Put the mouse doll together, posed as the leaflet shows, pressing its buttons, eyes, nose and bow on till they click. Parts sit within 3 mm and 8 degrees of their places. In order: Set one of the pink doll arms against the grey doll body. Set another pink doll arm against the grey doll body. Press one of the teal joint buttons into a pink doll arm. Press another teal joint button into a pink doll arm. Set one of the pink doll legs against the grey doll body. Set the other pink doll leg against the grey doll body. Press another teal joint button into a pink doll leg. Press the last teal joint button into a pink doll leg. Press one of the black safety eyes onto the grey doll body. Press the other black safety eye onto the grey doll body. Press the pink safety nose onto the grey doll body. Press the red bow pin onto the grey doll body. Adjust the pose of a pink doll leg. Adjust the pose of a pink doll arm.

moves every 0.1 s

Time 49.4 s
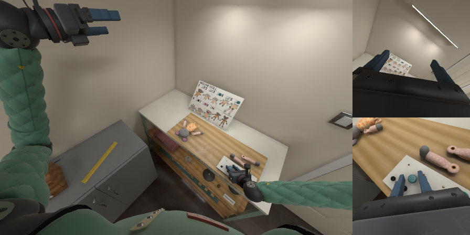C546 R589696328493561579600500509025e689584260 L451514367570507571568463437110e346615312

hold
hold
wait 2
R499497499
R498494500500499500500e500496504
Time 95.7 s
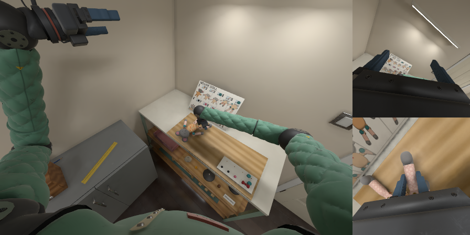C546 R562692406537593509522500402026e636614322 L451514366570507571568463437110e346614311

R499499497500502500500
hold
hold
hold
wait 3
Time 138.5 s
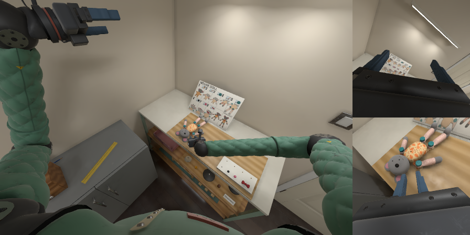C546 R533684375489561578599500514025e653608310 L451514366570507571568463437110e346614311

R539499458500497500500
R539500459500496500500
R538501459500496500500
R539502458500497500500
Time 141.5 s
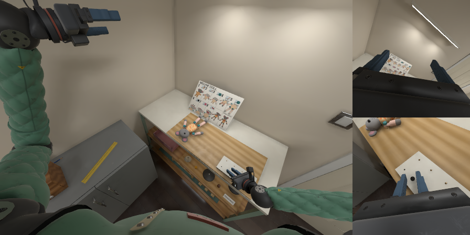C546 R584691321477562575596500529025e692581247 L451514367570507571568463437110e346615312

R498509505
R499508502
R499506499
R500504498
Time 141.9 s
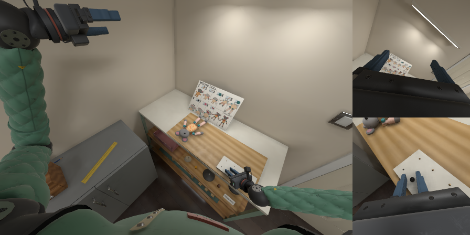C546 R584694322477562575596500529025e691584249 L451514367570507571568463437110e346615312

R500502499
R500501499
hold
R500499499500499500475
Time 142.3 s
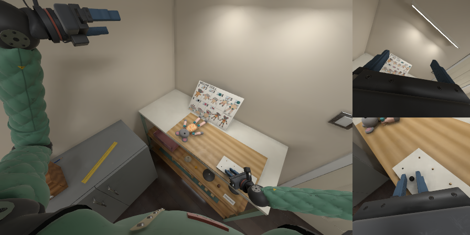C546 R584695322477562575596500529025e691584249 L451514367570507571568463437110e346615312

R499499499
hold
hold
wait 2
R499496499
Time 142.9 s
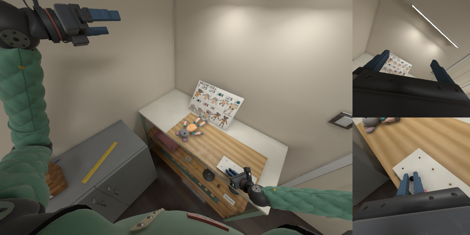C546 R584695322476562575595500530013e691584249 L451514367570507571568463437110e346615312

R499493499
R500490499
R499489500
R495487503e500496505
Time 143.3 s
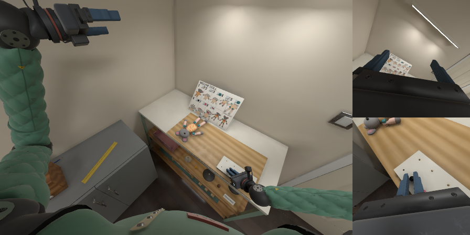C546 R584692322476562575595500530013e691582248 L451514367570507571568463437110e346615312

R491486507e499498510
R483483516501498500500e497502517
R475481524501497500500e494506525
R466482532500497500500
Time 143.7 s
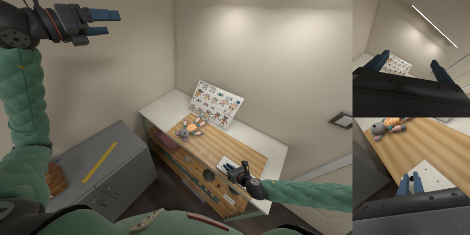C546 R577686328475561575595500532013e690583254 L451514367570507571568463437110e346615312

R461486537500497500500
R459490539500496500500
R460491538500496500500
R459493538500497500500e476513554
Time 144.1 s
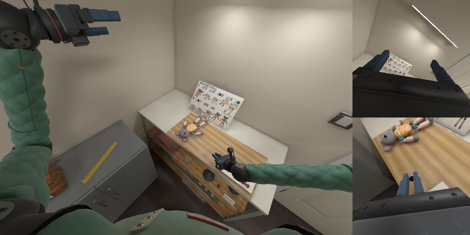C546 R561682344471561573593500537013e684589272 L451514367570507571568463437110e346615311

R458495539500497500500e474511556
R458496540500496500500e470510555
R459497540500496500500
R460497539500497500500
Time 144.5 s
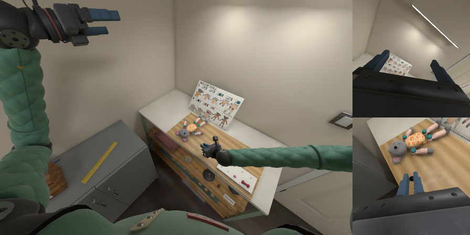C546 R544681361467561572591500542013e673593293 L451514367570507572568463437110e346615311

R459498539500497500500
R460500538500496500500
R460501538501496500500
R464501534500497500500
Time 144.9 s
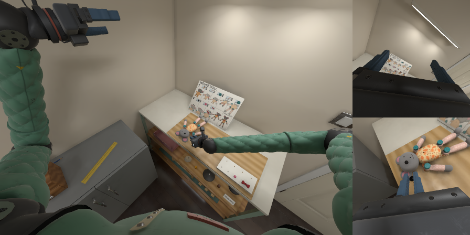C546 R527681378463561570589500546013e659596311 L451514366570507572568463437110e346615311

R468501530500498500500
R478500522500498500500e476499525
R487500512e485498516
R494499505e491499509
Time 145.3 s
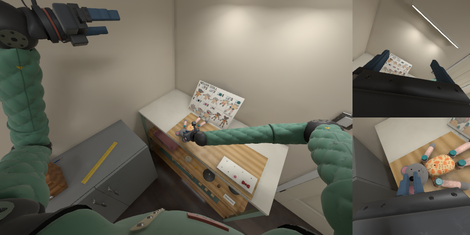C546 R517682388462562569587500549013e650597320 L451514366570507571568463437110e346614311

Re495500505
hold
hold
hold
